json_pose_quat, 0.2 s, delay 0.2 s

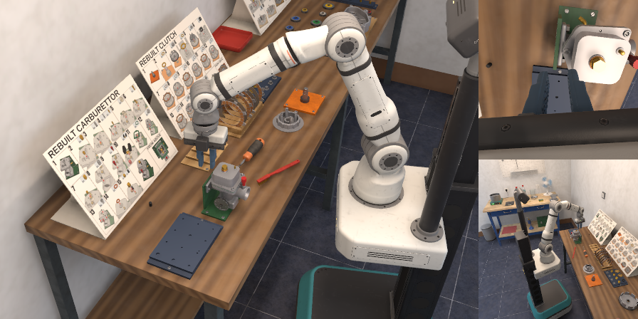R 552 125 1026, 0 0 -100, -100 8 0, 22. Base. Camera 287 1340 2119, 11 -75 -66, -99 -14 0
{"arm": {"position": [0.552, 0.125, 1.026], "rotation": [0.001, -0.678, 0.735, -0.002], "gripper": 0.022}, "base": [0.000, 0.000, 0.000]}

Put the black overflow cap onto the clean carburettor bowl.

{"arm": {"position": [0.637, 0.136, 0.979], "rotation": [0.002, -0.714, 0.700, -0.004]}}
